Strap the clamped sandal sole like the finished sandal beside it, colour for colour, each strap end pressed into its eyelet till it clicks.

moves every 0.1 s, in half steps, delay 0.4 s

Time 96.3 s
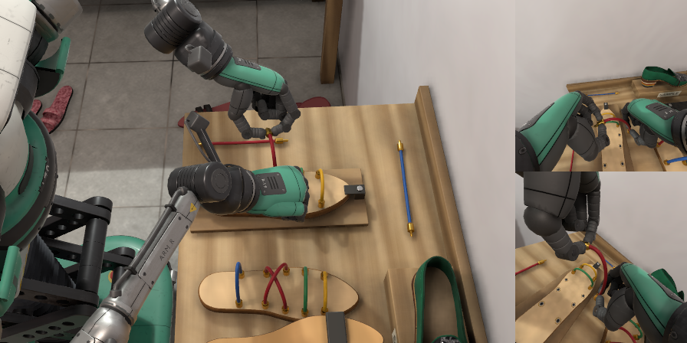C557 R501710370504599516595491529000t518536607i519553609m506544574r490540567l479539560e437654279 L497690389514587453404500472001t518466606i519444607m506456565r490458557l478459552e440665485

Rt500506497i501494496m500500497r500500497l501501497
Ri501493496m500500497r500500497
Rt500507497m500500497r500500497l500500498
Rt500508496i501492495m500500497r500500497l500500498
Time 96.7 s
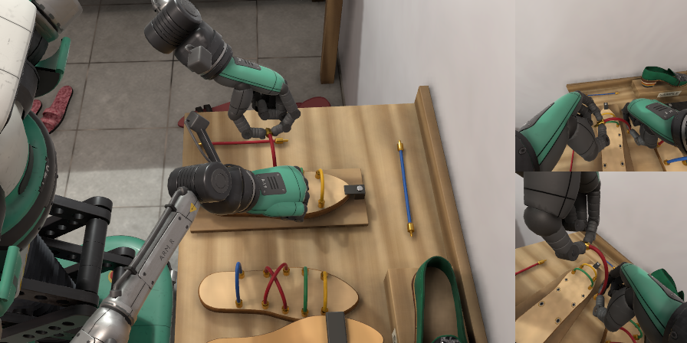C557 R501710370504599516595491529000t518536606i519552608m506544571r490540563l479539557e437654279 L497690389514587453404500472001t518466606i519444607m506456565r490458557l478459552e440665485

Ri502492495m500500497l500500498 Lt500498500i500503499
Rm500500497r500501498l500501498 Lt500499500i500501500
Lt500501500i500499500
Rm500501498r499501498l500501499
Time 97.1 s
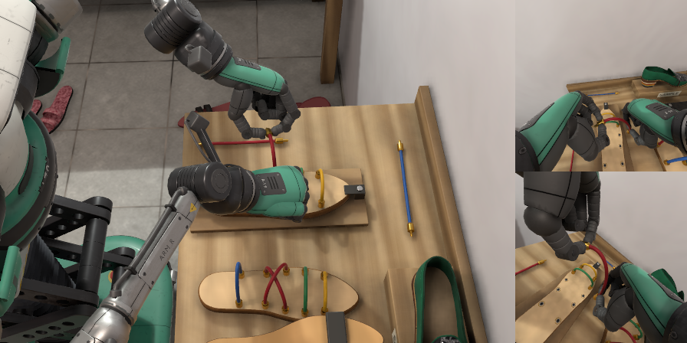C557 R501710370504599516595491529000t519536606i523551608m506544566r491540559l479540554e437654279 L497690389514587453404500472001t518466606i519444607m506456565r490458557l478459552e440665485

Rl500501499 Lt500502499i500498499
Rr500501499 Lt500503500i500497500
Rl500501499 Lt500504500i500497500
Rr500502499 Lt500501500i499496500m500501503r500500502l500500502
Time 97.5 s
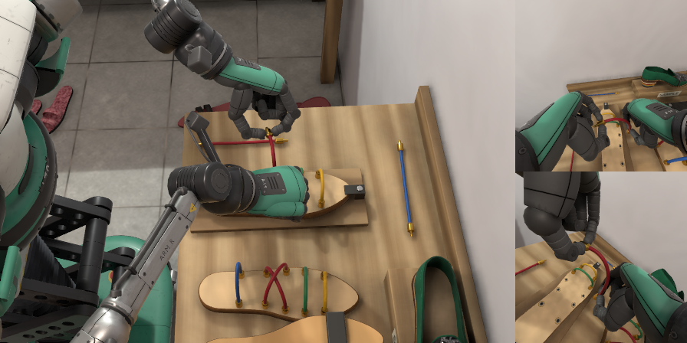C557 R501710370504599516595491529000t518536606i519551608m506544564r490541557l478541552e437654279 L497690389514587453404500472003t518467606i519443608m506456565r490458557l478459552e440665485

R500498500498500500500 Li499497500m500500506
R500498500494500498500 Lm500500506r500502506l500502505
R500498500490500496500 Lm500500505r500500504
R500500502484500496500 L498492502r500499504l500500503
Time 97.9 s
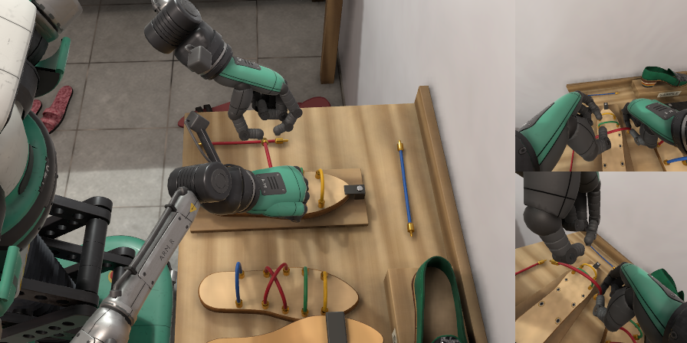C557 R501710370504599516595491529000t518536606i519551608m506545563r490542556l478542551e437654279 L497690389514587453404500472008t518470606i518439607m506456567r490458558l478459553e440665485

R500502502480498496500 L498484506m500500502r500500502l501500502
R502508506482492498500 L498474510m500500502r500500502
R506514510490488500500 L500472516502504500500
R508520512496484504500 L504482526508514498500r500501501l500500501
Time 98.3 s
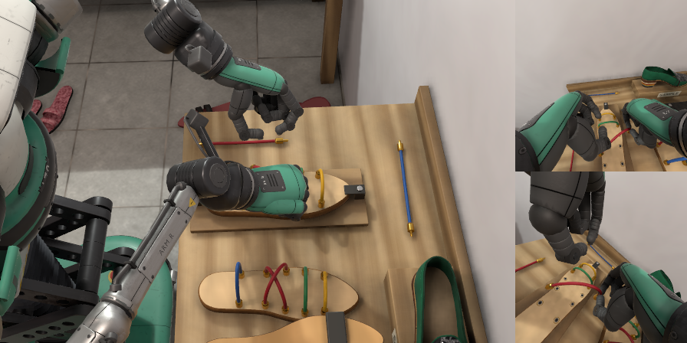C557 R501710370506599510595492529000t518536606i519551608m506545563r490543556l478542551e438652281 L497690389514587453404500472008t518469606i518437607m506457572r490458563l478461557e440665485

R508520512500484506500 L508500536516524498500r500501501
R506520512502484508500e508506506 L514520546522536496500
R506518512504486506500e508508504 L518534554528544494500
R506518510508492504500 L520542558530548494500
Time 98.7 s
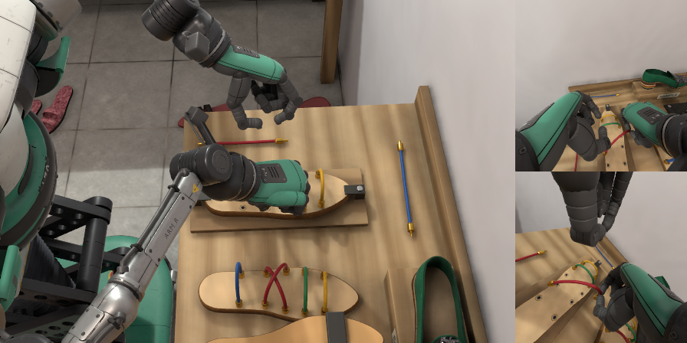C557 R502712371505600502593494537000t518536606i519551608m506545563r490543556l478542551e440652285 L497685392513588454403501476007t518469606i518437607m506457574r490459565l479461559e438664487

R504516508510496504500 L518544558532548494500
R504516504512498504500 L518544556532550494500
R504514502510500504500 L520542556532550494500
R502510502508500502500 L518542554530548496500
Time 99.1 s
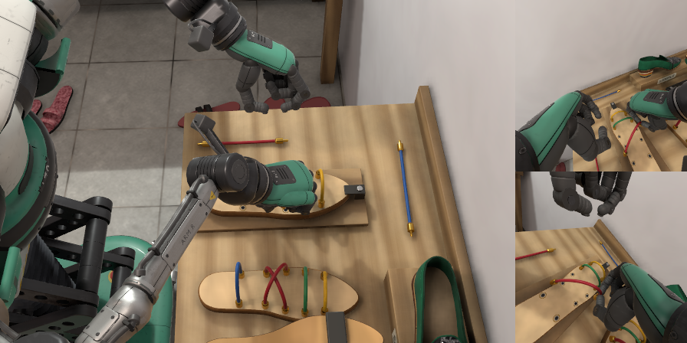C557 R503717374501600506589497545000t518536606i519551608m506545563r490543556l478542551e442654285 L500693404503595470401506509007t518469606i518437607m506457574r490460566l478461559e433669492

R502506502506500502500 L516538550528544496500e492510508
L510530538522534496500e494506506
L506518524514522496500e496504504
L502508512508510498500e498502502
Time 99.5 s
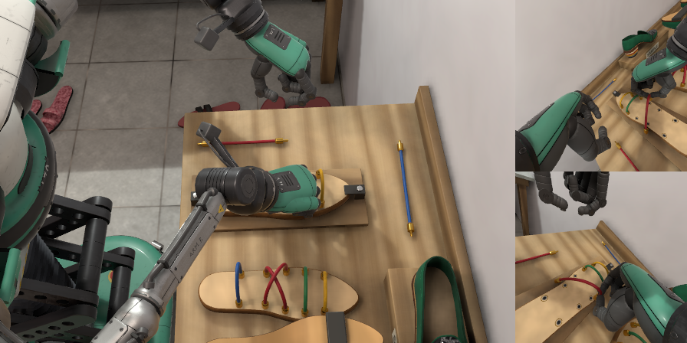C557 R504719375498599511589496546000t518536606i519551608m506545563r490543556l478542551e443657284 L503701415499599489408504538007t518469606i518437607m506457574r490460566l478461559e430673496

R498498500 Le498496500
L500500500
hold
hold
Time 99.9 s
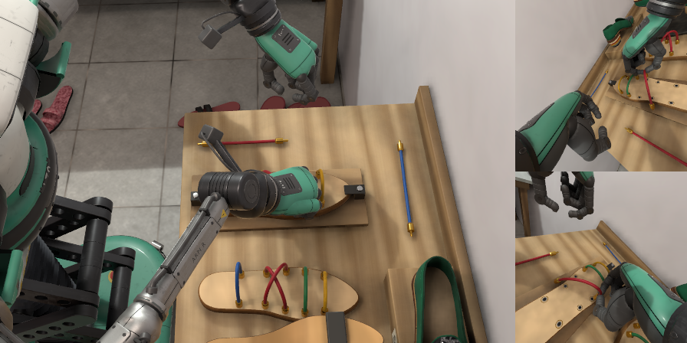C557 R504720375498599513589496546000t518536606i519551608m506545563r490543556l478542551e443658284 L505705421500600500416500554007t518469606i518437607m506457574r490460566l478461559e429674497

hold
hold
hold
hold
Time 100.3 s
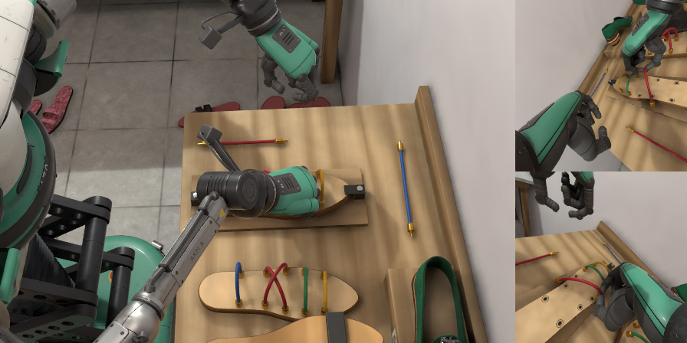C557 R504720375498599513589496546000t518536606i519551608m506545563r490543556l478542551e443658284 L505706421500600500416500554007t518469606i518437607m506457574r490460566l478461559e429673496

hold
R500504502
R500506502
R500508502
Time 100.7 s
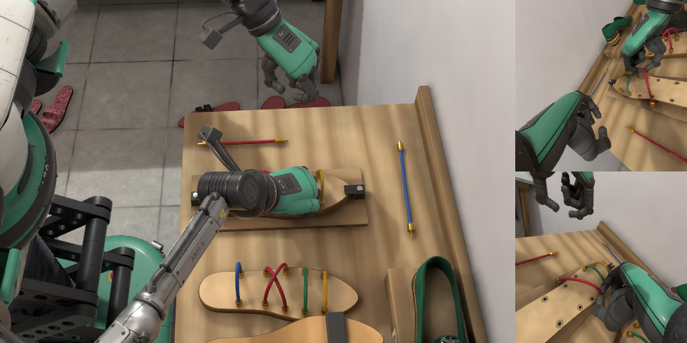C557 R504720375498599513589496546000t518536606i519551608m506545563r490543556l478542551e443658284 L505705421500600500416500554007t518469606i518437607m506457574r490460566l478461559e429673496

R500508502
R498508500
R498508500
hold
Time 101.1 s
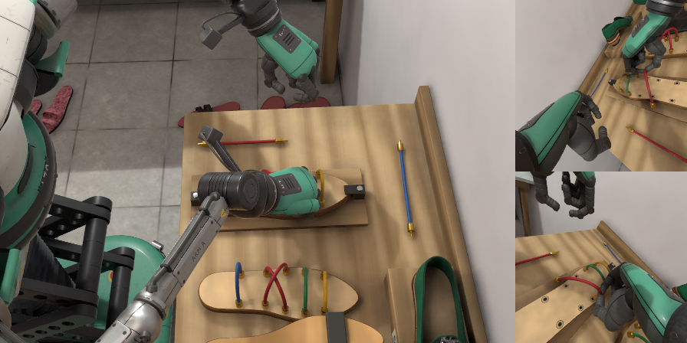C557 R504721375498599513589496546000t518536606i519551608m506545563r490543556l478542551e443658284 L505705421500600500416500554007t518469606i518437607m506457574r490460566l478461559e429673496

hold
hold
hold
hold
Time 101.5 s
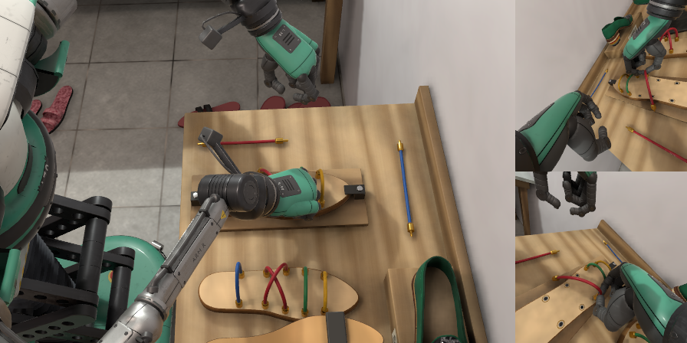C557 R504722375498599513589496546000t518537606i519551608m506545563r490543556l478542551e443658284 L505705421500600500416500554007t518469606i518437607m506457574r490460566l478461559e429673496

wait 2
R500508500
R500512500
R500516500
R500518500
R500522500
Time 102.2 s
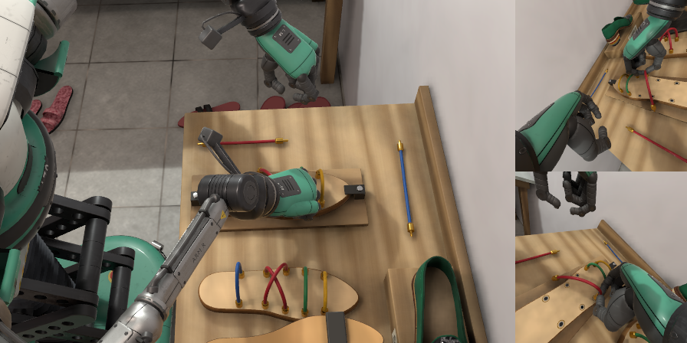C557 R504722375498599513589496546000t518537606i519551608m506545563r490543556l478542551e444659284 L505705421500600500416500554007t518469606i518437607m506457574r490460566l478461559e429673496

R500524498
R500528498
R500530498t500507498
hold
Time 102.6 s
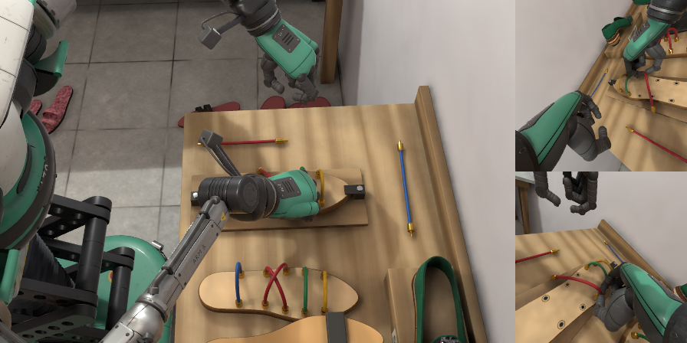C557 R504723375499599513589495546000t518537605i519551607m506545563r490543556l478542551e444659284 L505705421500600500416500554007t518469606i518437607m506457574r490460566l478461559e429673496

Ri501493497
hold
hold
R498512498t500506499i501494498l500500501
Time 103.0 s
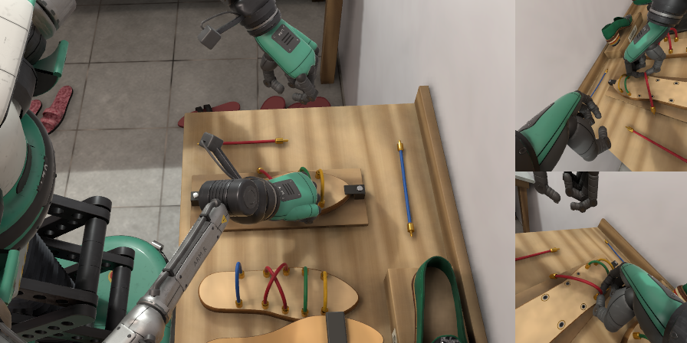C557 R504725375499599513589495546000t518537604i519551606m506545563r490543556l478542551e444660284 L504705421500600500416500554007t518469606i518437607m506457574r490460566l478461559e429673496

R498504498t500501500i500501500m500499504r500498503
R498500498t500496502i499509501m500497507r500499505l501499504
R498498498t499494502i498511501m500499506r500498506l501498505
R500496500t499494502i498511501
